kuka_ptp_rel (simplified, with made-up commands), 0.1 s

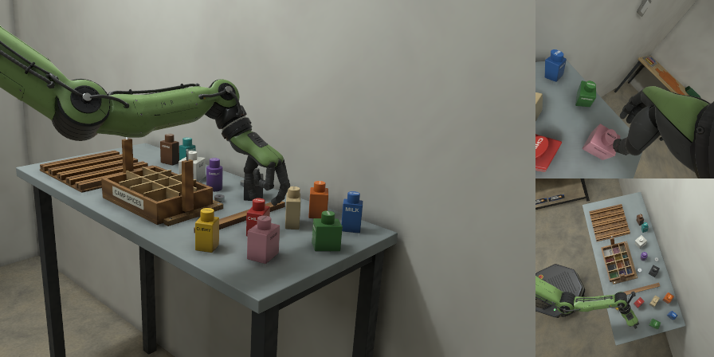R joints 30 42 57 -80 67, 498 -626 142, -2 -3 -100, 6 -100 3, 40, tips 15 19 124, 24 74 126, 6 74 126, -10 40 66. Torso joints 856. Base. Camera -470 -1215 557, 81 49 -32, 53 -85 4

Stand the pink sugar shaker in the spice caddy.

PTP_REL {A1 0.13, A2 -0.13, A3 -0.52, A4 0.44, A5 -0.04}
GRIP(40.6)
